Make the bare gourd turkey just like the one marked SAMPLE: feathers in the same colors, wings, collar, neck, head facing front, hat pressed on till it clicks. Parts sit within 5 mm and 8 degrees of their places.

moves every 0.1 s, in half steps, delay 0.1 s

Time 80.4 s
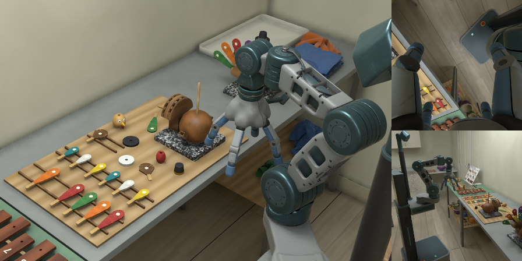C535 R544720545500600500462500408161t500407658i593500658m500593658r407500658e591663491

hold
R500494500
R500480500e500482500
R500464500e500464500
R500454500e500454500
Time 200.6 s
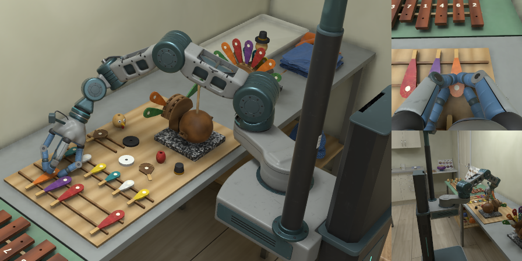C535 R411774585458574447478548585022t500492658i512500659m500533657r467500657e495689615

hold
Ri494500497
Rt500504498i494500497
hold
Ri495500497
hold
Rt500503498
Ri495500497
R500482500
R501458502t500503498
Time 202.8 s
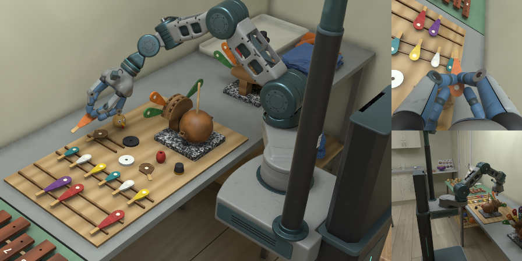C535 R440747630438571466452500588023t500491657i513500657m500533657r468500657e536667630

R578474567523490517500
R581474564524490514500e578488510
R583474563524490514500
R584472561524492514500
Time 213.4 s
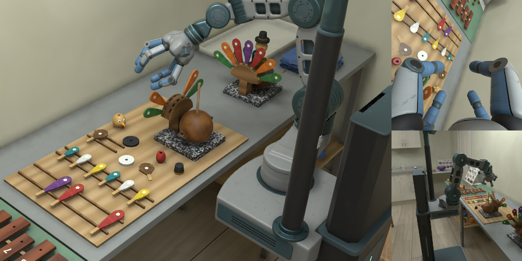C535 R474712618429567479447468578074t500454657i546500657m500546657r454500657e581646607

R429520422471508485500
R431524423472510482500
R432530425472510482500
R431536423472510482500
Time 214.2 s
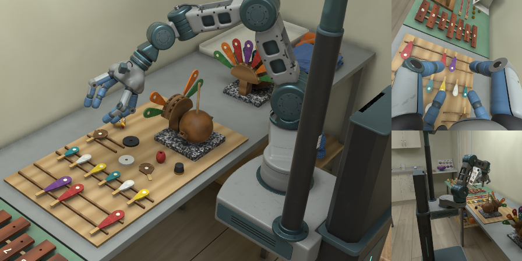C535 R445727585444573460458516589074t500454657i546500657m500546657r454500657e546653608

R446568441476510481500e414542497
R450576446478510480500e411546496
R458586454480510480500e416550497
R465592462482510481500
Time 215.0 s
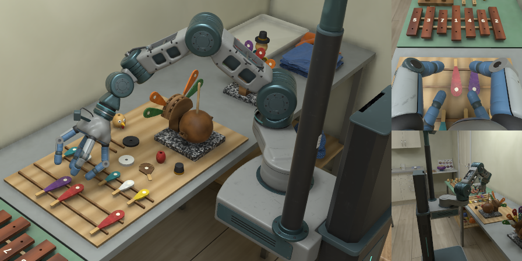C535 R431762568458574448477547585074t500454657i546500657m500546657r454500657e516671607

R501528502
hold
hold
hold
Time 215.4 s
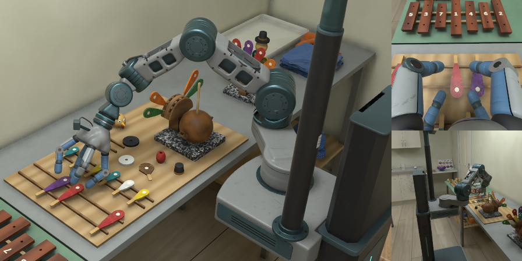C535 R431767569458574447478548585074t500454657i546500657m500546657r454500657e513675608

R500492500510500492500t500505500i495500500m500496500r505500500
R499482498522500484500
R496476495532498476500t500505500i495500500m500496500r505500500
R496478495540498470500t500505500i495500500m500496500r505500500
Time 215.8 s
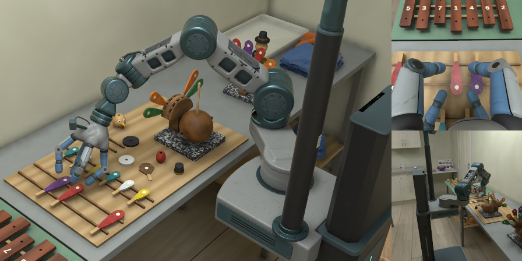C535 R431764569466584458481538591066t500458657i542500657m500543657r458500657e512671603

R494482496543498467500m500496500
R496486495543498465500t500502500i497500500
R496496495545498465500t500505499i491500498m500492498r509500498
R496508495543498467500t500501500i497500500m500498500r503500500e446528428
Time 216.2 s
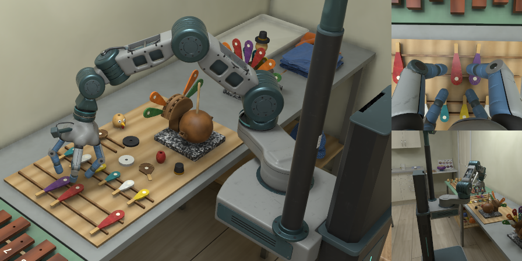C535 R431762569489598486486513598057t500462657i537500657m500538657r462500657e503669590

R498520494530498476500t500499500i501500500r499500500
R501528497517500488500m500502501
R501520502
R499508498504500499500
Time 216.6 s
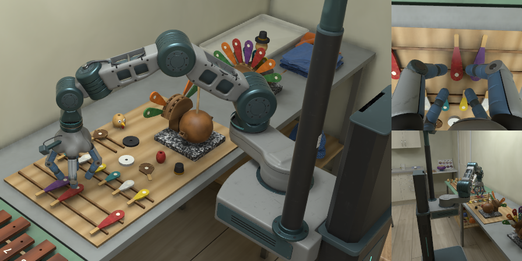C535 R431767569500600500486500599057t500462657i538500657m500537657r462500657e497675582

hold
hold
hold
R502516499t500504500i496500500m500496500r504500500
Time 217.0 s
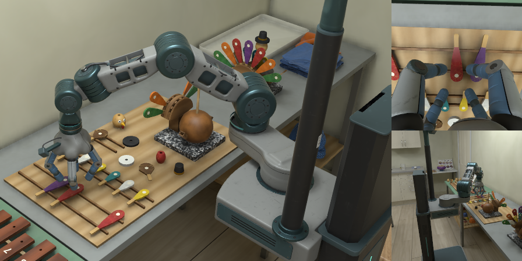C535 R431767568500600501486500599057t500461657i538500657m500538657r462500657e497675582

R500530500
R501536502t500504500i496500500m500496500
R501530502498500501500t500504500i496500500m500496500r504500500
R500522500t500504500i496500500m500496500r504500500
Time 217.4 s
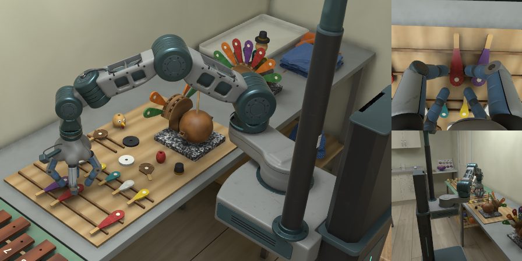C535 R431773569500600500486500599049t500466657i534500657m500533657r466500657e495677582

R498514501t500504500i496500500m500496500r504500500
R500508500t500504500i496500500m500496500r504500500
Rt500504500i496500500m500496500r504500500
Rt500504500i496500500m500496500r504500500
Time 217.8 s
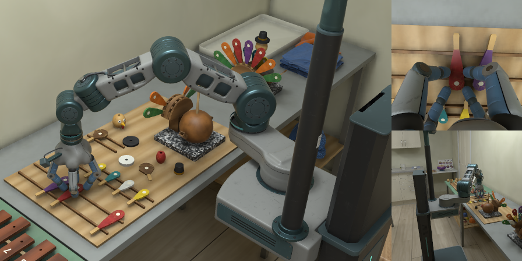C535 R431776569500600500486500599039t500471657i529500657m500529657r470500657e494678582

Rt500504500i496500500m500496500r504500500
Rt500504500i496500500m500496500r504500500
Rt500504500i496500500m500501500r504500500
Rt500504500i496500500r504500500
Rt500505500i496500500r504500500
Rt500500499i500500501r505500500
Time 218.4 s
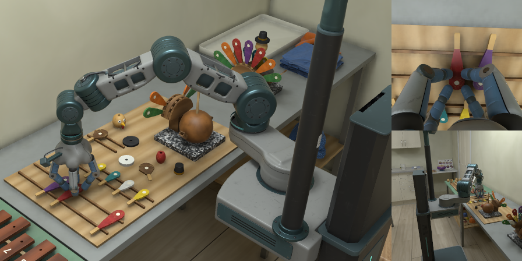C535 R431775568500600500486500599032t500476658i525500658m500527657r476500657e495678582

Rt500500499i500500499r505500500
Rt500504498i494500497m500495498r504500498
Rt500509497i487500494m500488496r509500495
Rt500513494i480500491m500482492r516500491
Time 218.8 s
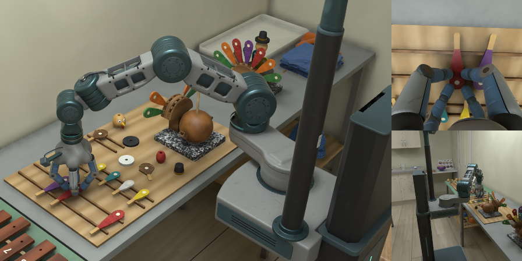C535 R431775569500600500486500599028t500477657i525500658m500524656r479500657e495678582

Rt500514494
Rr516500492
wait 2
R500496500
R500490500
R504488501500504500500t500512495i482500492m500489495r513500493
R507490502500506500500t500510496i485500494m500491496r511500495
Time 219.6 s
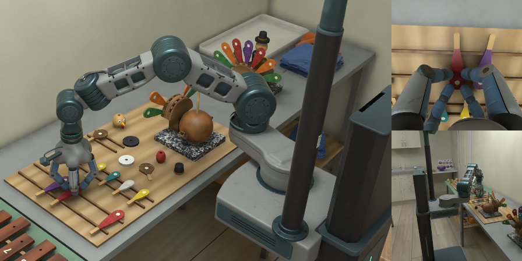C535 R431774569500600500486500599027t500477657i525500658m500523656r479500657e495677582

R507498502500506500500
R506504500500506500500
R504508499
R502508499500502500500
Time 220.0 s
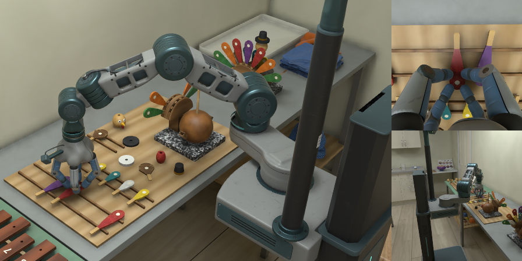C535 R433774569500600500490500600027t500477657i525500658m500523656r479500657e496677582

R500506500
hold
R500500500
hold
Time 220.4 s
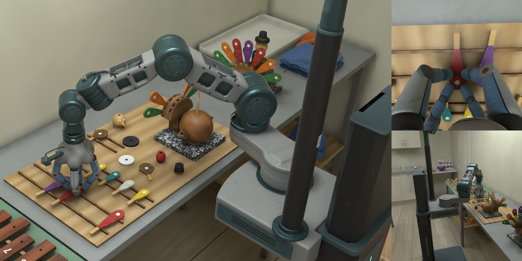C535 R433775569500600500491500600027t500477657i525500658m500523656r479500657e496677582

hold
R500500500500502500500t500507497i488500494m500494497r508500496
Rt500495499i501500498m500506500r495500499
R500494500t500482500i516500500m500518502r480500501
R500484500500498500500t500477500i521500500m500523502r475500501
R503470501495498504500
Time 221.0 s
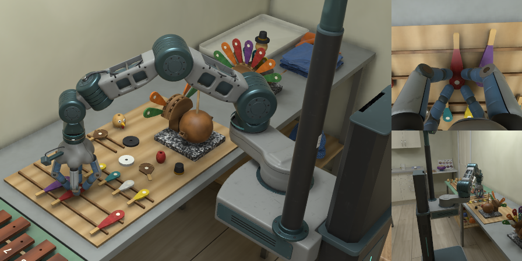C535 R433774569500600500492500600046t500467657i531500657m500532657r470500657e496676582

R503460501489500510500
R502458506475498520500
R502464506462498531500
R505474507455498535500
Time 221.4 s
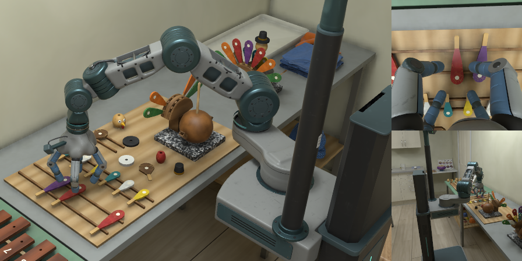C535 R432766569489599488490511599073t500454657i546500658m500546657r454500657e505670591

R506482504454498536500
R503494503454498536500e544514567
R504506505455498535500
R506520504467498525500
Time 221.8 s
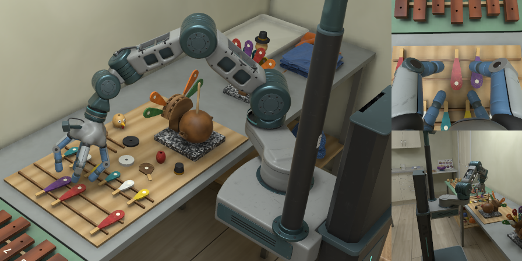C535 R432763569466584458482538591074t500454657i546500658m500546657r454500657e514671604

R503530501480498516500
R499524498
R501510502
hold
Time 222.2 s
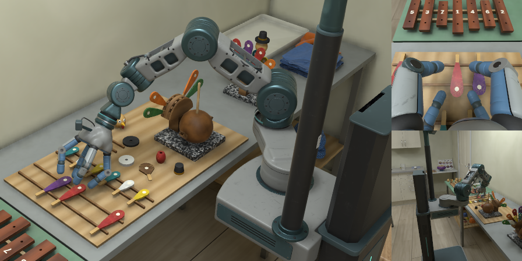C535 R433767569458574448477547585074t500454657i546500658m500546657r454500657e514675608

hold
hold
R499518498500502500500t500504500i495500500m500495500r505500500
R499534498500504500500
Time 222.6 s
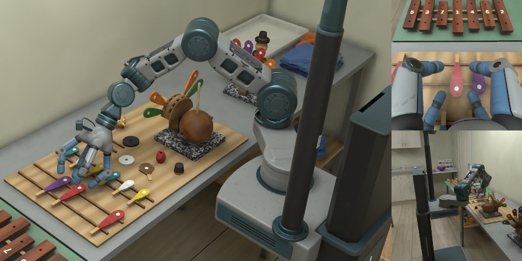C535 R433769569458574448478547585073t500454657i545500658m500546657r454500657e513676608

R499534498t500504500i495500500m500495500
R499522498t500504500i495500500m500495500r505500500
R498512501498502501500t500504500i495500500m500495500r504500500
R500506500499502498500t500504500i495500500m500495500r504500500
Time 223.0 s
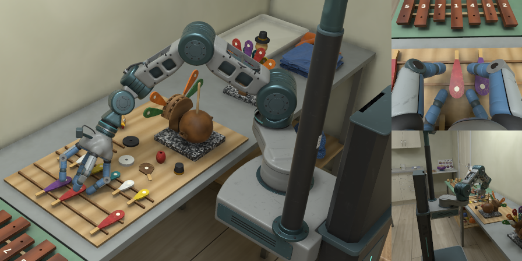C535 R432773569457574448479548585060t500460657i539500657m500539657r461500657e512678608

Rt500504500i495500500m500496500r504500500
Rt500504500i495500500m500496500r504500500
R500502500t500504500i495500500m500496500
Rt500504500i495500500m500496500r504500500
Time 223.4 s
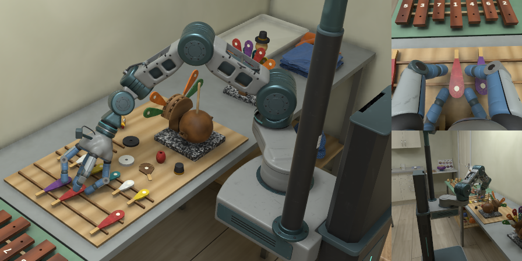C535 R433774569458575449480548586051t500465657i533500657m500534657r465500657e511678607

Rt500504500i495500500m500496500
Rt500504500i495500500m500501500r499500500
Rt500504500i495500500r498500500
Rt500504500i495500500
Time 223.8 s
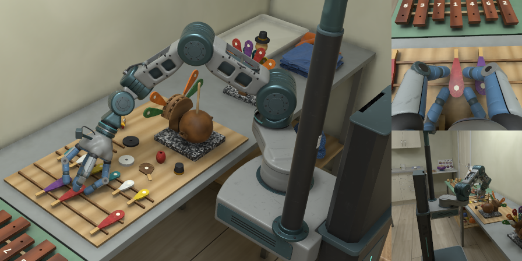C535 R432774569458574448480548586045t500469657i528500657m500534657r465500657e511678607

Rt500504500i495500500
Rt500504500i495500500
Rt500504500i495500500
Rt500504500i495500500
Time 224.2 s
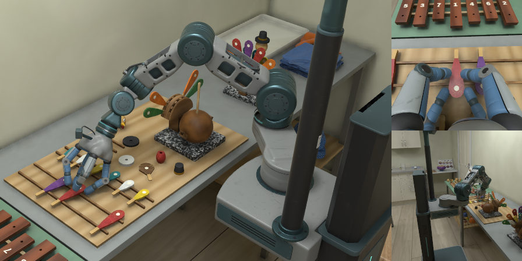C535 R432774569458574448480548586041t500474657i522500657m500534657r465500657e511678607

Rt500504500i495500500
Rt500504500i495500500
Rt500504500i495500500
Rt500504500i495500500
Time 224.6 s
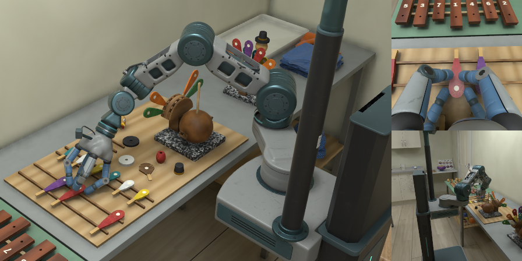C535 R432774569458574448480548586036t500479657i517500658m500534657r465500657e511678607

Rt500504500i495500500
Rt500504500i495500500
Rt500504500i495500500
Rt500504500i495500500
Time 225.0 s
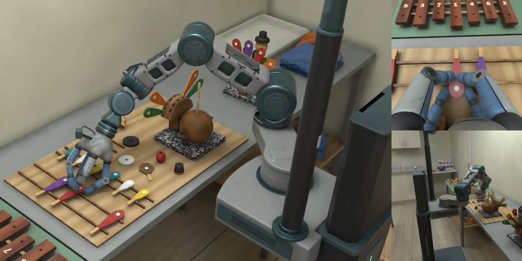C535 R432774569458574448480548586031t500484657i511500658m500534657r465500657e511678607

Rt500504500i495500499
Rt500504500i496500499
Rt500505500
Rt500505500i497500500
Rt500506499
Rt500504499i497500499m500499500r500500501
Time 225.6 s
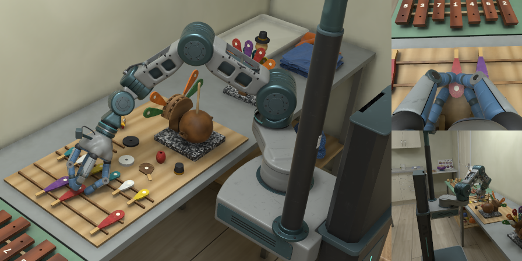C535 R432774569458574448480548586027t500488659i509500659m500534657r465500657e511678607

Rt500505497i493500496m500495499r504500499
hold
Rt500506497i493500496m500495499r505500499
Rt500505497m500496499
hold
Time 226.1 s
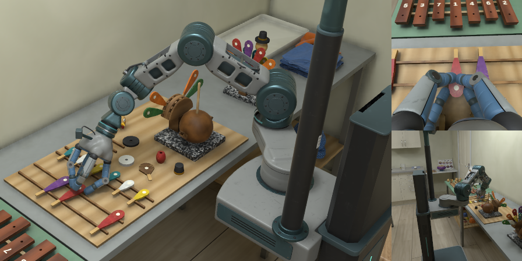C535 R433774569458575449480548586025t500488658i508500658m500532657r466500657e511678607

hold
Rt500504498i494500497
R500500500501498502500i495500497
hold
R500500500500500500500t500504498
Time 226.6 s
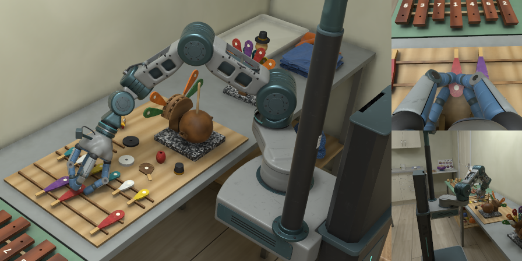C535 R432774569457574448479547586025t500488658i508500658m500532657r467500657e511678608

hold
Rt500503498i495500497
hold
hold
Rt500503498i496500497
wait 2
R501474502t500502499
R505448507503498503500i496500498
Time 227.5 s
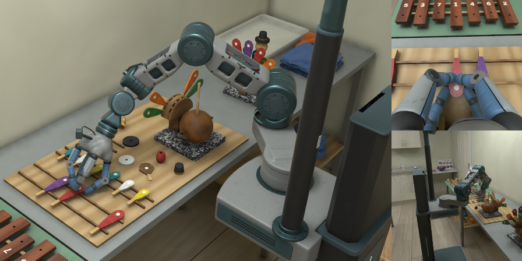C535 R433774569458574448479547586026t500488657i508500657m500532657r467500657e512677608

R518430525519492510500
R532426546536484517500
R542424561543478518500
R547428570547476517500i497500498
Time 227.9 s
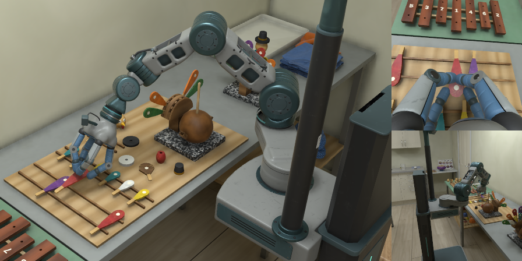C535 R437759576454578458469530590026t500487657i508500657m500532657r467500657e526665607

R548432574549476516500
R550434573548476514500t500502499
R553434574548476510500
R553436574550476507500t500501499
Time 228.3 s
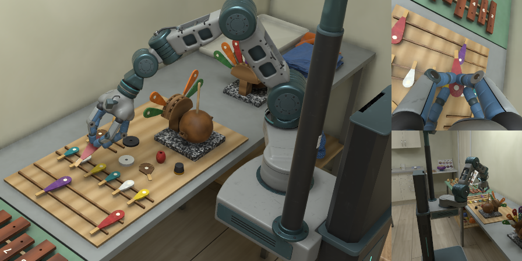C535 R447745592450583477451494587026t500487657i509500657m500532657r467500657e544654606

R552436573551474505500
R552436573553474504500
R551438571553474500500
R551442564554474497500
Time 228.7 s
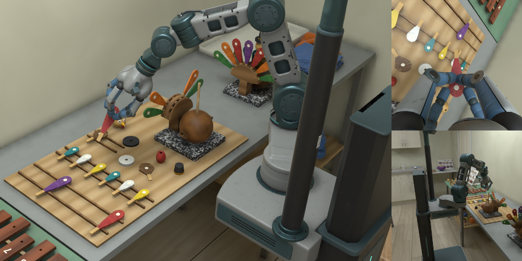C535 R458731608447585499438462568026t500487657i508500657m500532657r467500657e560647603

R547444559554474495500
R547446558552474492500t500501499
R544448552553476489500
R541452547553476487500
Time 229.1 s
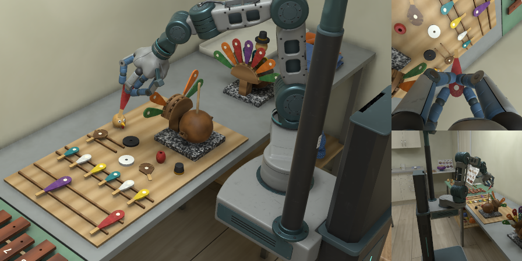C535 R468719621448583521426444537027t500487657i508500657m500532657r467500657e572645602

R538456541551478483500
R538458539553478481500
R537462531552478479500e509500490
R534466524551480477500
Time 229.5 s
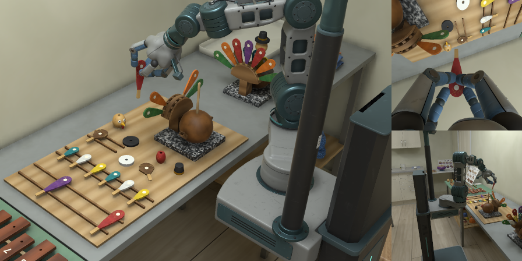C535 R476710631451576542416446502027t500486657i508500657m500532657r467500657e576644601

R532474518551482475500i498500498
R528484513550482473500
R531506504544486473500
R537530495534490477500
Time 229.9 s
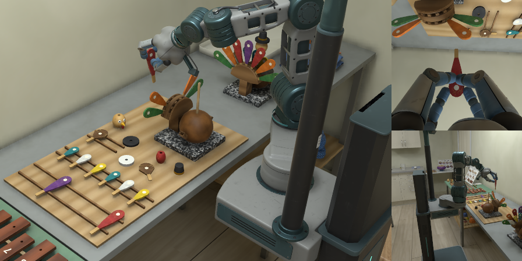C535 R484705635456566561410465473027t500487657i509500656m500532657r467500657e575644599

R533564498520494486500
R528590507509498495500
R524582513
R515558512
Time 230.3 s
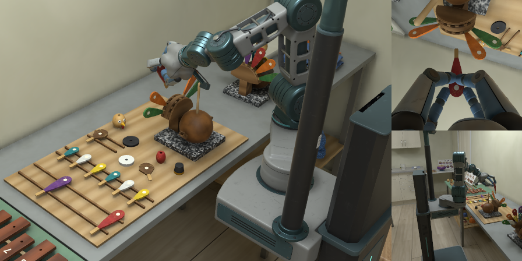C535 R490717635459561568409477466027t500487657i509500656m500532657r467500657e573645597

R507530506
hold
hold
hold
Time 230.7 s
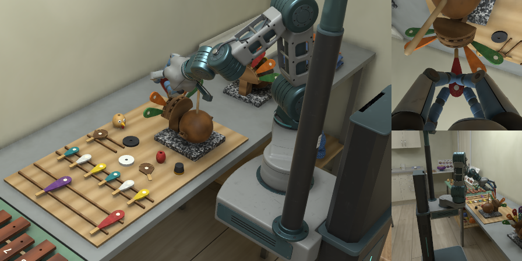C535 R492725637459561568409477466027t500487657i509500656m500532657r467500657e571645597

hold
hold
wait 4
R503502501503500501500
R503504503503500503500
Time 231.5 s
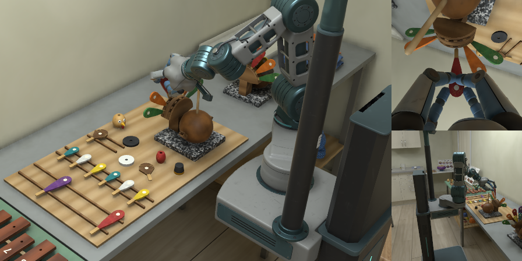C535 R492725637459561568409477466027t500487657i509500656m500532657r467500657e571645596

R501506504
R501508504
R503508503
R503508503
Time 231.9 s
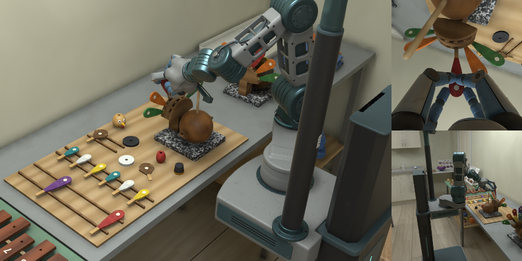C535 R492726637459560569409476466027t500487657i509500656m500532657r467500657e570645596

R501508504
R501508504
R503508501
R503508501
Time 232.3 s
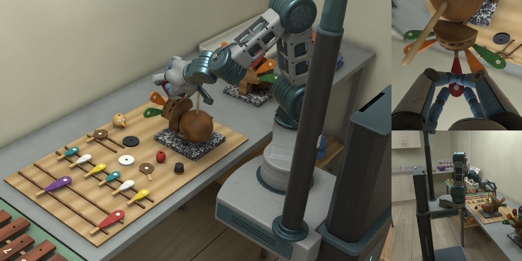C535 R493728638459560569409476466027t500487657i509500656m500532657r467500657e570646596

R503508501
R503510503
R503510503
R501510504
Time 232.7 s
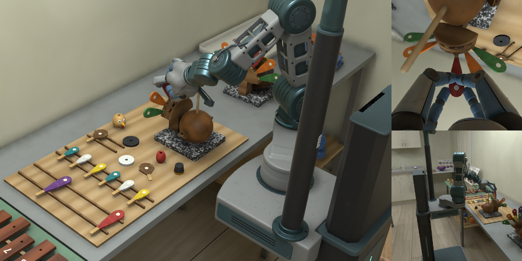C535 R493730639458560568409476466027t500487657i509500656m500532657r467500657e569646596

R501508504
R501508504
R503506501
hold
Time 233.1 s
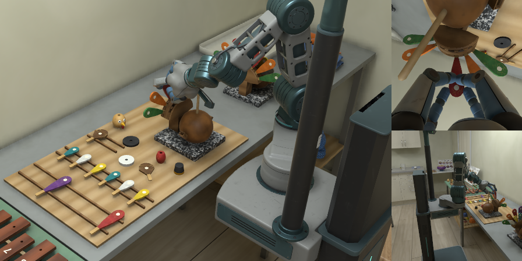C535 R494731639459560569409476466027t500487657i509500656m500532657r467500657e568646596

hold
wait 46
Rt500502500i496500499m500503500r496500500
Rt500503500r497500500
Rt500504499i495500499m500503499r497500499
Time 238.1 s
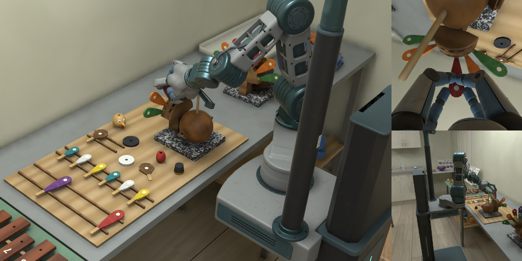C535 R494732639458560569409476466028t500487657i509500656m500533657r465500657e568646595

Ri495500498m500503499r497500499
Rt500505499i494500498m500504500r498500500
hold
Rr499500501
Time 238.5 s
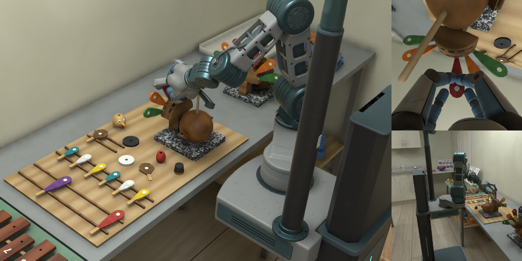C535 R494732639459560569409476466031t500488658i508500657m500537657r462500657e568646595

Rt500505498
Rm500501501
Ri494500497
Rt500505498
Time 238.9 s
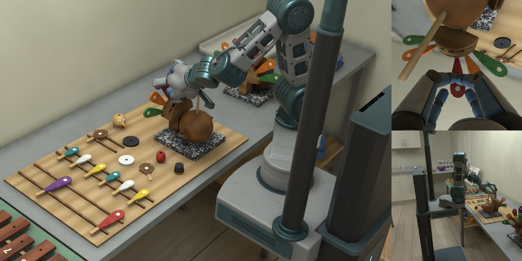C535 R494732639459560568409476466032t500488658i508500658m500539657r461500657e568646595

Rt500506498i493500497
hold
R497496499t500479500i523500500m500492500r508500500
R497490497t500466500i532500499m500504500r496500500
R493476494t500471500m500508500r492500500
